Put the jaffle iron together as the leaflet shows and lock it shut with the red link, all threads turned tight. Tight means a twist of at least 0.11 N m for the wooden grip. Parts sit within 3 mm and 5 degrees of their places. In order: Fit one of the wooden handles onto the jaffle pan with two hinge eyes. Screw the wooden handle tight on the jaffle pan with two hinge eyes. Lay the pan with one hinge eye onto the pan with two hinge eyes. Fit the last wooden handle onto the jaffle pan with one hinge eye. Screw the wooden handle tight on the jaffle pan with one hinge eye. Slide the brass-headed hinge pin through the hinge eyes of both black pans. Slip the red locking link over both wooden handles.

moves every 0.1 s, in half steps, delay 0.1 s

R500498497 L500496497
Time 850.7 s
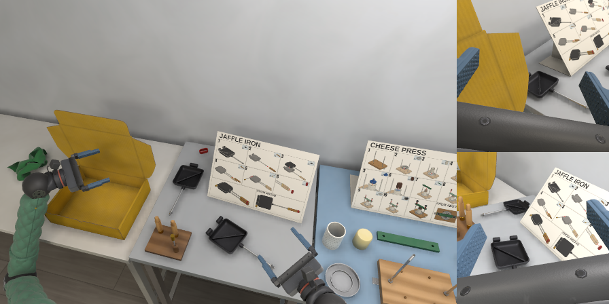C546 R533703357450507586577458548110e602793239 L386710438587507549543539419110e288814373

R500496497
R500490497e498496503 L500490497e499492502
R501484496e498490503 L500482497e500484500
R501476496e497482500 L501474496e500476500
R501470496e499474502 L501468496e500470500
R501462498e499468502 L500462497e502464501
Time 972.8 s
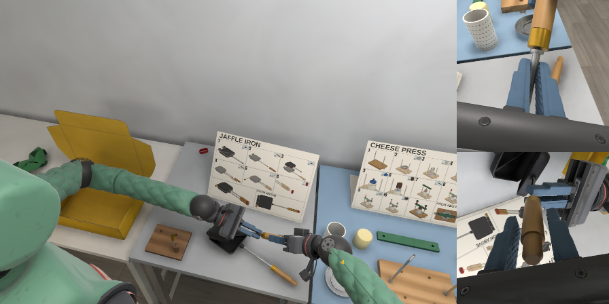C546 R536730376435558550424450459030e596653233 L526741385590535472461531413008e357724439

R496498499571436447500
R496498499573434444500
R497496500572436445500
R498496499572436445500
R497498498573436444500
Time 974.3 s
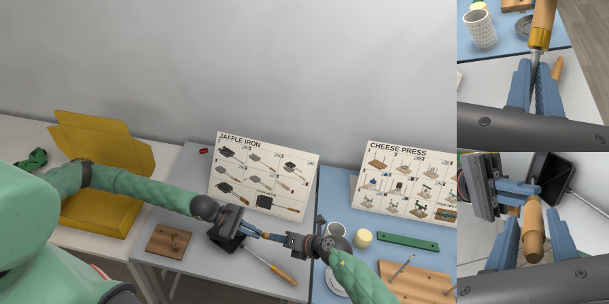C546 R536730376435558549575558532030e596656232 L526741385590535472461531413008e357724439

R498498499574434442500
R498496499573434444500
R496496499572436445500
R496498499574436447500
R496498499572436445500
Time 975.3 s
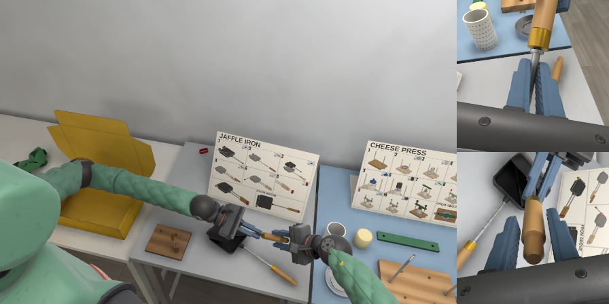C546 R536730376435558549482425564030e595658231 L526741385590535472461531413008e357724439

R496498499529476479500
R498496499506494495500
hold
hold
R496498499500500500470
hold
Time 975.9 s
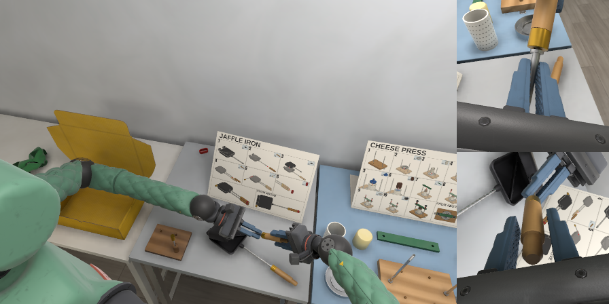C546 R536730376435558549462419545030e595658231 L526741385590535472461531413008e357724439

hold
hold
hold
R498496499481516513500
R498496499453542536500
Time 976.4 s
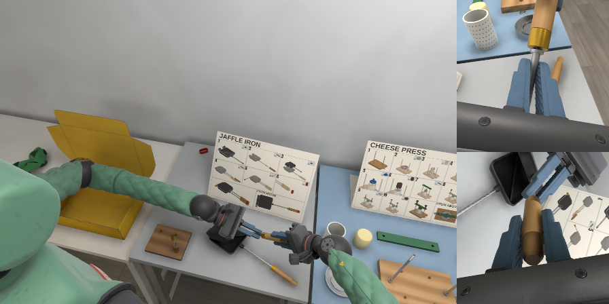C546 R536730376435558549467420550020e595658231 L526741385590535472461531413008e357724439

R497496498434560549500
R497496498429564553500 L497496498
R497496498425566555500
R498498499428564555500
R498498499427566556500
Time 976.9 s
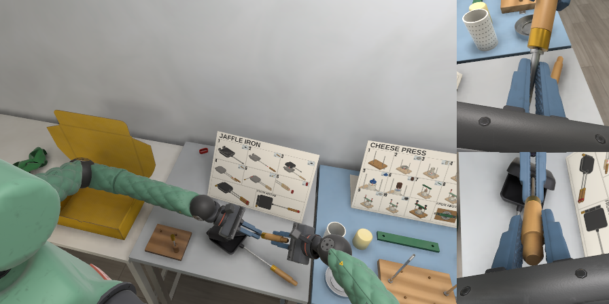C546 R536730376435558549537468587020e596658232 L526741385590535472461531413008e357724439

R498496499425566555500e505498511
R497496498425566555500
R497496498427566556500
R497496498427566556500
R498496499425566555500
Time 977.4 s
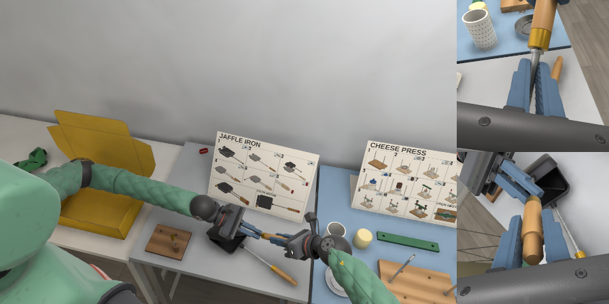C546 R536730376435558549576547545020e596657232 L526742385589535472461531413008e357724440

R498496499425564555500
R497496498425566555500
R497496498428566555500
R497496498427566556500
R498496499425566555500e505494513
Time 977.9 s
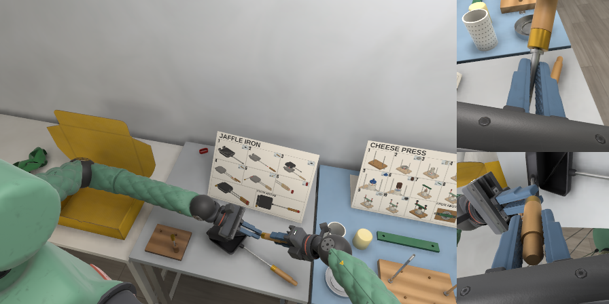C546 R536730376435557549542582460020e596656232 L526741385590535472461531413008e357724440

R498496499425564555500
R498496499428564555500
R497496498427566556500
R497496498428564555500
R497496498425566555500
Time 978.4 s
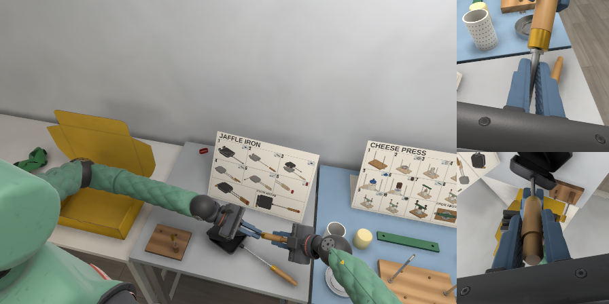C546 R536730376435557549468538413020e596655233 L526741385590534472461531413008e357724439

R497496498425566555500
R498496499428564555500
R498496499427566556500
R498496499427566556500
R497496498435558547500
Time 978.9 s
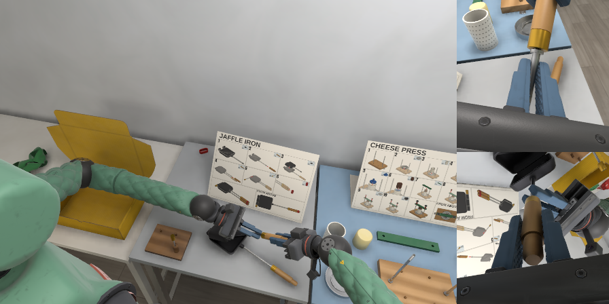C546 R536730376435557550426466442020e596654233 L526741385590535472461531413008e357724439

R498496499461534529500
hold
R498496499
hold
R497496498501500498510
hold
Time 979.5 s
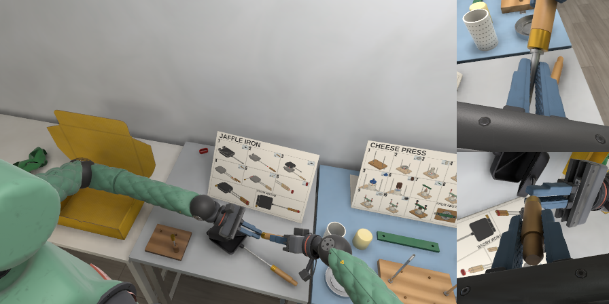C546 R536730376435558550425442469020e596654233 L526741385590535472461531413008e357724439

R498496499500500500500
hold
R496496499507492493500
R496496499536470474500
R496496499561448455500
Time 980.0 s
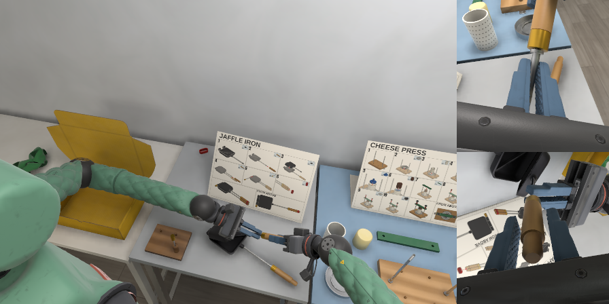C546 R536730376435557550424451457030e596654233 L526741385590535472461531413008e357724439

R497498498572436445500
R497498498573434444500
R498498499573434444500e504504512
R497496500573436444500
R497494500573436444500
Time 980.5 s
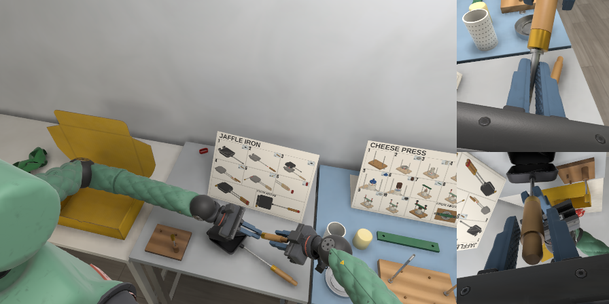C546 R536730376435558549454521414030e596655233 L526741385590535472461531413008e357724439

R497496498575434445500
R497498498573436444500
R496498499573436444500
R496498499573434444500
R497498498573434444500
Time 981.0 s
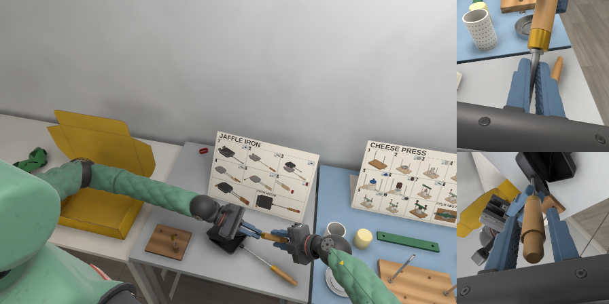C546 R536730376435558549534580451030e596656233 L526741385590535472461531413008e357724440

R498496499575434445500
R498496499575434445500
R497496500573436444500e503502509
R496496499573436444500
R496496499575434445500
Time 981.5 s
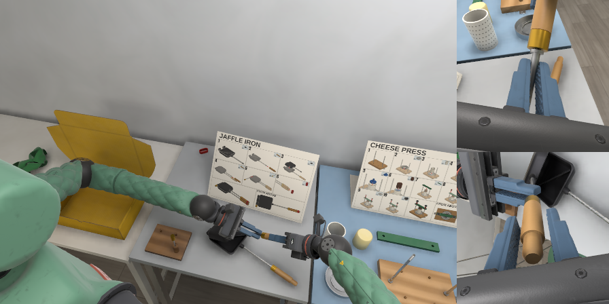C546 R536730376435558549576555535030e596656232 L526741385590534472461531413008e357724439

R497498498573434444500
R498498499573434444500
R498496499573434444500
R496498499575434445500
R496496499574436447500
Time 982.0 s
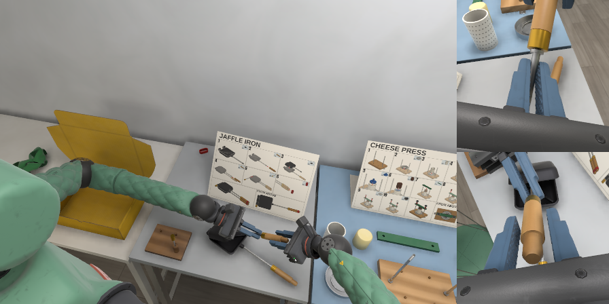C546 R536730376435558549546478586030e596658232 L526741385590535472461531413008e357724439

R496498499576434443500
R498496499574434442500
R498496499573436444500
R497496500572436445500e503506509
R496498499551454462500
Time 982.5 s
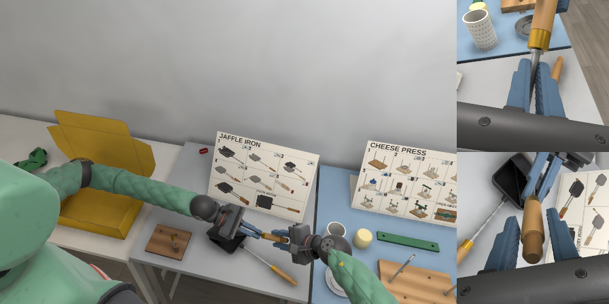C546 R536730376435558550473421556030e595658231 L526741385590535472461531413008e357724439

R497496500521480483500
hold
hold
R497498498500500500470
hold
hold
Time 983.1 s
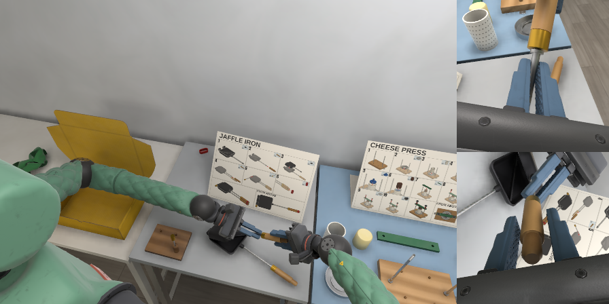C546 R536730376435558549462419545030e595658232 L526741385590535472461531413008e357724439

hold
R496496499499502502500
R496496499476522517500
R496496499449546538500
R498496499432562552500
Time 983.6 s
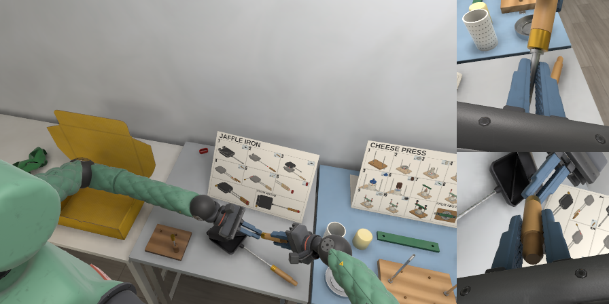C546 R536730376435558549469420552020e595658232 L526741385590534472461531413008e357724440

R498498499427566556500
R498498499425566555500
R496496499428564555500
R496496499428564555500
R497496498426564553500
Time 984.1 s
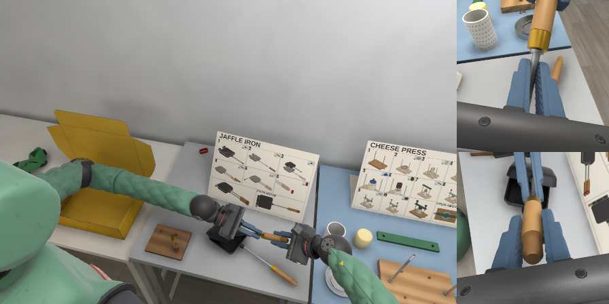C546 R536730376435558549547480586020e596658232 L526741385590535472461531413008e357724440

R497496498428564555500
R497496498428566555500e504496512
R498496499425566555500
R497496500425564555500
R497498498427566556500
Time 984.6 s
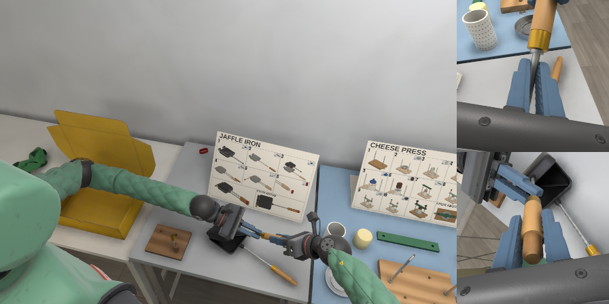C546 R536730377435558549575556534020e596656233 L526741385590534472461531413008e357724439

R497498498428566555500
R497496498425566555500
R497496500425566555500
R497496500425566555500
R498496499427566556500
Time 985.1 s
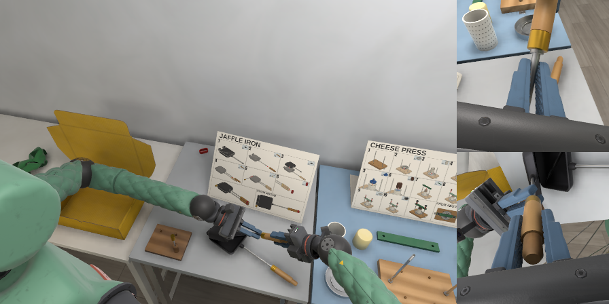C546 R536730376435558549533580450020e596656233 L526741385590534472461531413008e357724440

R497496498427566556500
R497496498425566555500
R498496499425566555500e504496515
R497496500427566556500
R497496500427566556500
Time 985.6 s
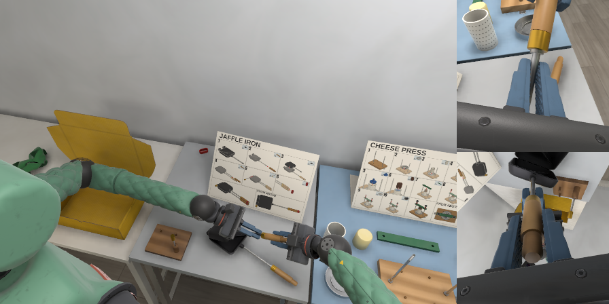C546 R536730376435558549466536413021e596655233 L526741385590535472461531413008e357724439

R497496498426568558500
R496496499427566556500
R498498499424568557500
R498498499438554547500
R497496500467530526500
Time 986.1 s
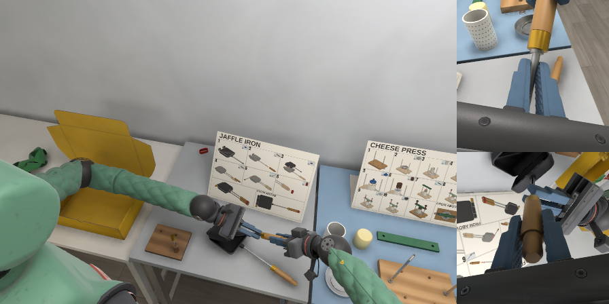C546 R536731376435558549424450458021e596654233 L526741385590534472461531413008e357724439

hold
hold
R497496498498500499519
hold
hold
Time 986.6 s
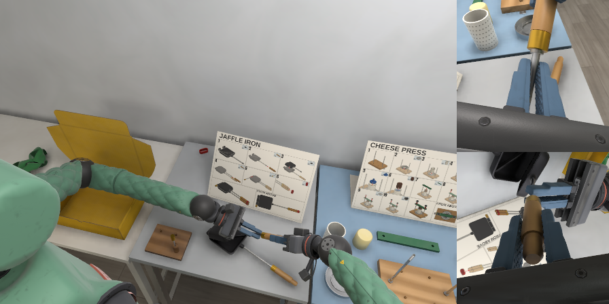C546 R536730376435558549425442469024e596654233 L526741385590534472461531413008e357724439

hold
hold
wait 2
R501492496
R509486491
R521476480
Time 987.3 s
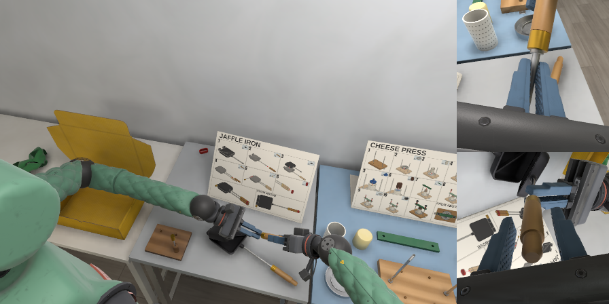C546 R536730376435558549425442469039e596654233 L526741385590535472461531413008e357724439

R528464473501498498500
R525448471506492495500
R513436475511484491500
R488426486518470485500 L501502496500500503500
R461422497522458479500 L507512493504500508500
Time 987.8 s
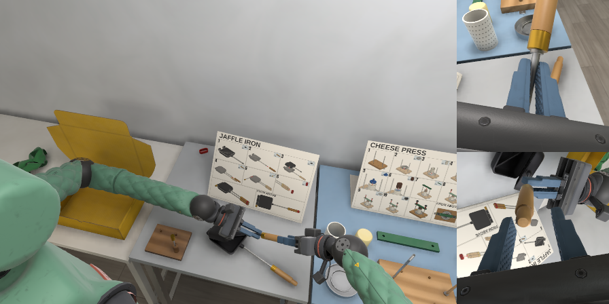C546 R542718370434558547425447460040e593649224 L526741385590534472461531413008e357724440

R434428508526448477500 L516528487511500515500
R418440513529444476500 L523544482515500520500
R415458514525448481500e523510575 L525554478517500524500e569496502
R418472513520456485500 L523560477519500525500e574490503
R437484510515468489500 L519560479519500525500
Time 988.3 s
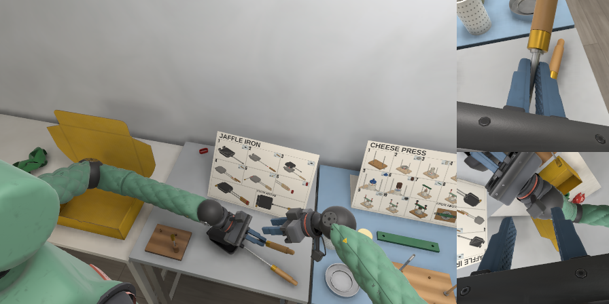C546 R525703373428563530445474421039e598650237 L531753381582553477455534417008e370724439

R456494504509480494500 L515562481521500527500
R477498498504490498500 L513564485521500527500
R490498498 L509564487519500525500
R496496499 L506554492515500520500
L502544494513500516500e547490496
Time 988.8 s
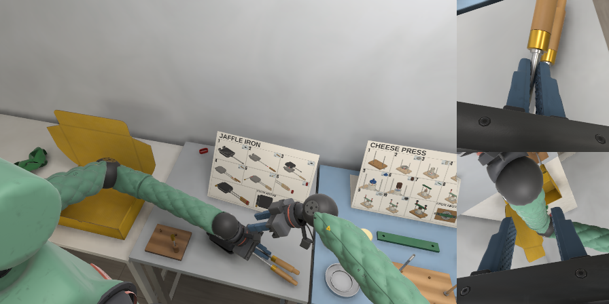C546 R517703374427564524455481413039e599651243 L535770378567574489447537424008e385723438

L498528499509500511500
L497516498505500506500
hold
hold
hold
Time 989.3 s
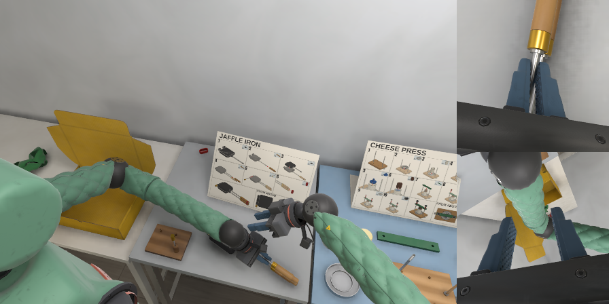C546 R517702374427564524455481413039e599651243 L535776378561579494444538426008e389721437

hold
L497498500499500502540
L498498499500500500540
L498498499500500500540
L498498499500500500540
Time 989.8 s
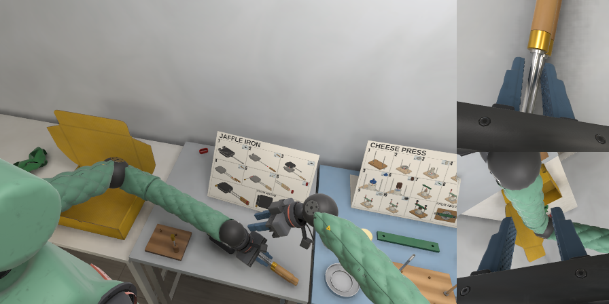C546 R517703374427564524455481413039e599651243 L536776378561579493444537426042e389721437

L497496500500500500540
L496498499500500500530
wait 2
L498496499
hold
L496494499
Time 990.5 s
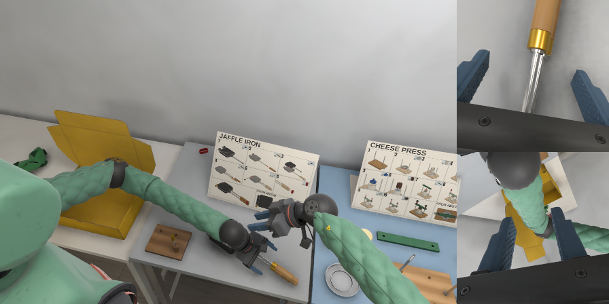C546 R517702374427564524455481413039e599651243 L536776378561579493444537426090e389721437

L490488500
L479478502
L465466505497502498500
R492500501 L449458511492506497500
R482506505501498498500 L432458521488510496500
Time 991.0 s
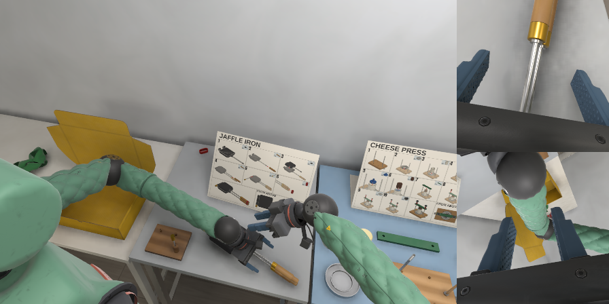C546 R517703374427564524455481413039e599651243 L531771379561579492443536426090e386720439

R464518509502494497500 L415464531482512495500e408458541
R444532517502490497500 L404472540477516491500e388448542
R426544522502486497500 L401478548474516489500e383442538
R411556526502482497500 L397482553474516489500e382436533
R405564524503482495500 L397486553474514489500e388436524
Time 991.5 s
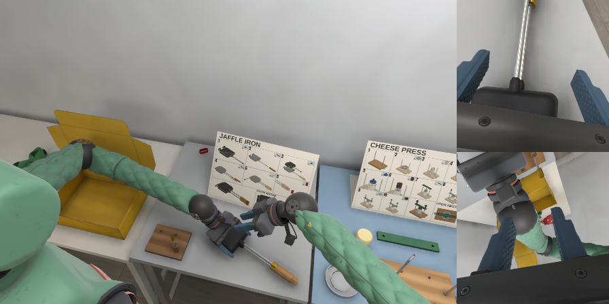C546 R502713379427566517464484408039e602657260 L505763390564570468436526428090e353706451

R407564521505482496500 L404486550475514487500
R408564516507480500500 L406486551476512486500
R403568517509480501500 L402486556477510484500
R403566517510480502500 L401486555477510481500
R401566516511480505500e477562603 L399488554476510478500
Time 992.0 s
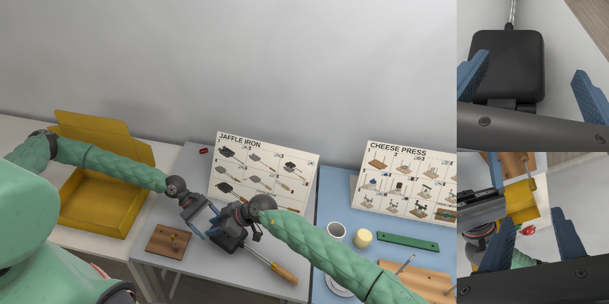C546 R478731384424565508481490402039e600670286 L480760405568552448431520430090e321700447

R404564516513480506500e471564597 L402490553477510477500
R411556516513482506500e469562586 L411488548479508478500
R428546513511484508500e469558569 L427488539482508480500
R453528508508490506500 L452492523488506486500
R473516503505494503500 L474496513492504490500
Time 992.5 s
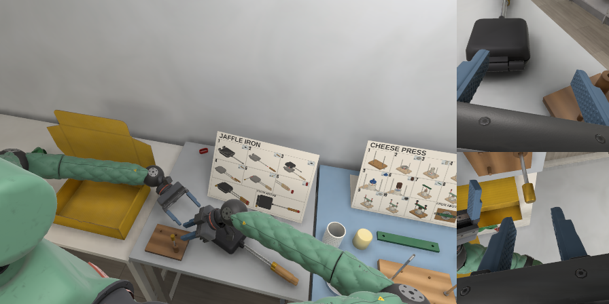C546 R457744389420560502496499400039e594684305 L460758417571530436430520431090e300709433

R490504500 L491494503
L497498498498500499500
hold
hold
hold
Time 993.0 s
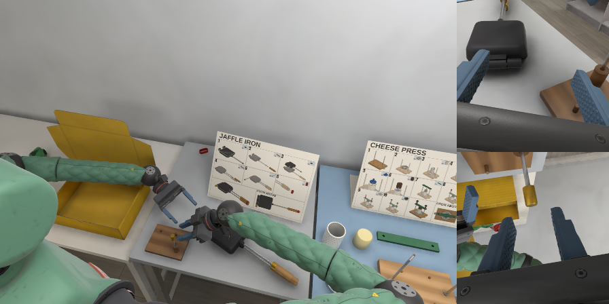C546 R456745389419559502497500400039e593685307 L458758417571528436430520431090e298710432

L501498498
R502498497 L503498495
L503498495
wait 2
R494502498
R486506500
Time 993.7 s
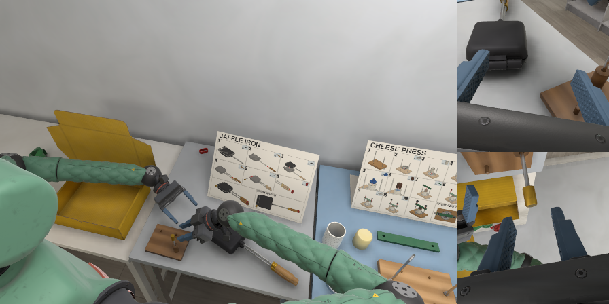C546 R456745389419559502497500400039e593685307 L459758417571528436430520431090e299710432

R474514499
R466522500
R464524499500502500500
R467520499
R478512497
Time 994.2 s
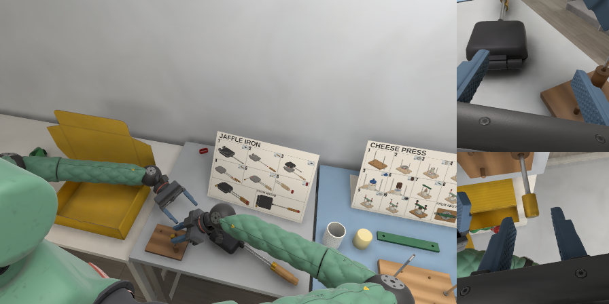C546 R448751389419559503497500400039e589690313 L459758417571528436430520431090e299710432

R490506498
hold
hold
hold
R500498497501500498460
hold
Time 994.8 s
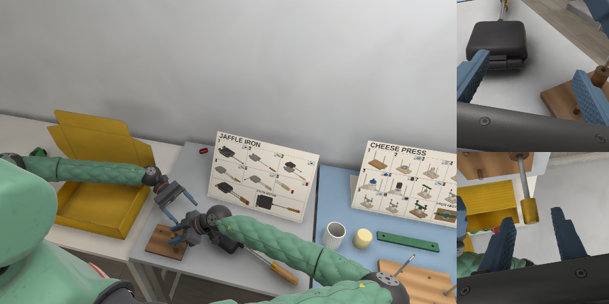C546 R447752389420559503496500400036e589690314 L459758417571528436430520431090e299710432

hold
hold
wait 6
R500494497
R500486497
R500472497
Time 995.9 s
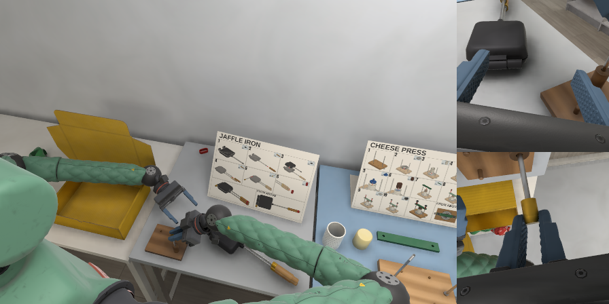C546 R447751389420560503496500400015e589690314 L459758417571528436430520431090e299710432

R500456497
R500442497
R501434498
R502444497507496493500
R503472492513490482500e505456528
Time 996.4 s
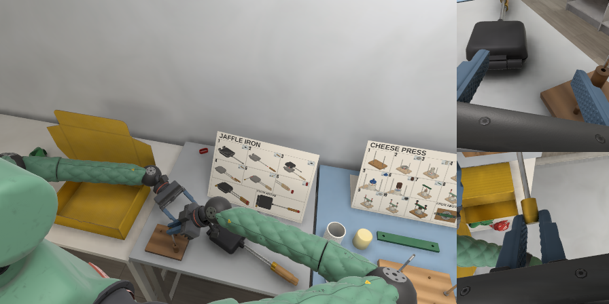C546 R447738389421561503497502400015e591683315 L459758417571528436430520431090e299710432

R505508489522484469500e497458542
R509542487529478455500
R511562481535472446500
R512570479537468440500
R514572476538466439500
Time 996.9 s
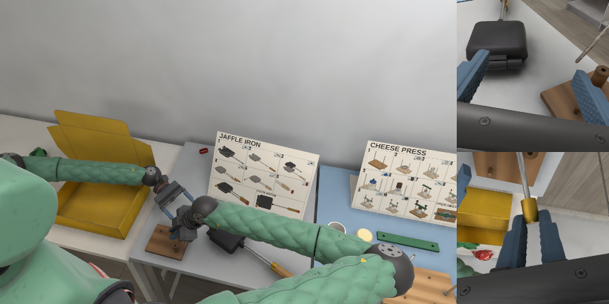C546 R450749386450586509524524406015e588676328 L458758417571528436430520431090e299710432

R516566477535466439500e461500577
R517562475532468437500e450502589
R516556477529468435500e437506600
R513556478525468432500e422516609
R514548480522472430500e407518616
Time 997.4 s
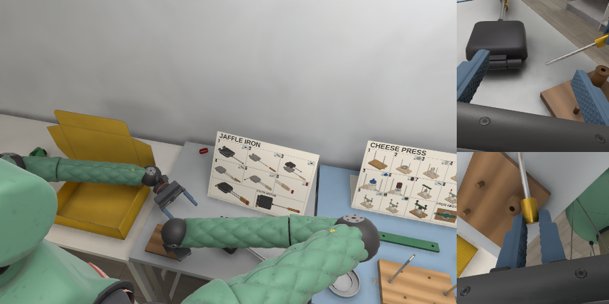C546 R453764381492596525560525424015e578677346 L458758417571528436430520431090e299710432

R514546480519476430500e394520617
R514538483516480435500e392518605
R516532491512486445500
R517526500506490460500
R519522508503496478500
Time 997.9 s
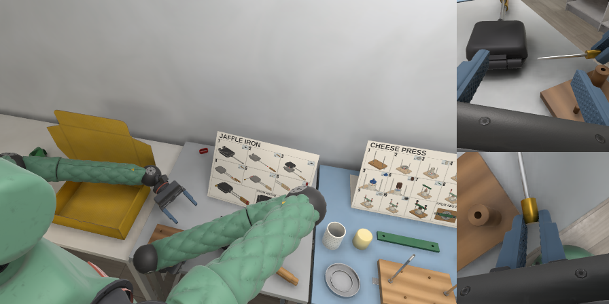C546 R457775379539582542579493440015e550683374 L458758417571527435430520431090e299710432

R518516513501498491500
R515512510 L502498497
R507506507
R503502502
hold
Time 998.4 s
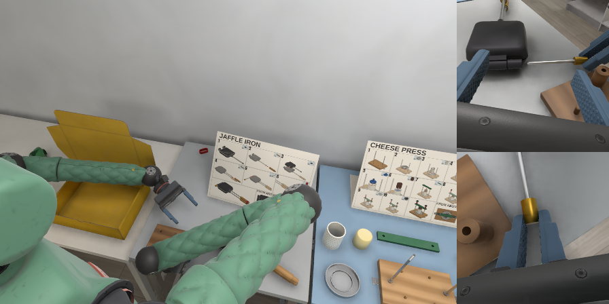C546 R460778382542580542580490440015e550683375 L459758417571528436430520431090e299710432

hold
hold
hold
R503498500501502498500
R504498501
R506500502
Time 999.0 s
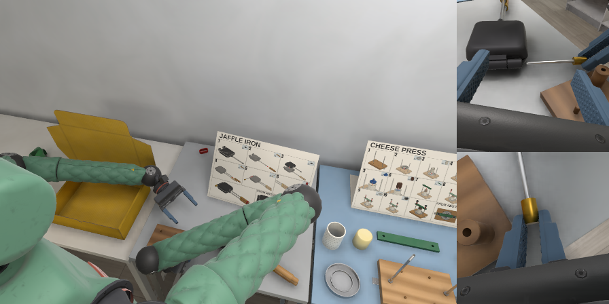C546 R460778382543580542579490440015e550683375 L458758417571528436430520431090e299710432

R507500505503500500500
R507498505
R505498503
R507498505
R507498505e503486502
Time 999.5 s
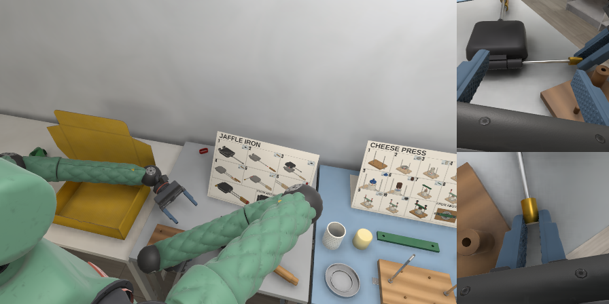C546 R462779384543579543579490440015e551683374 L458758417571528436430520431090e299710432

R505496503
R503496502
hold
hold
hold
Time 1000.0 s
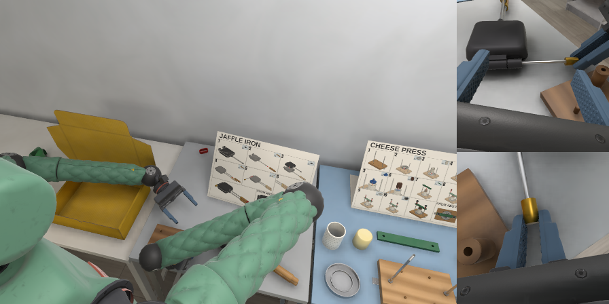C546 R463779385543579543579490440015e551681375 L458758417571528436430520431090e299710432

R503498500500500500506
R505498503
R509496509
R511496512
R512496514
R514498515
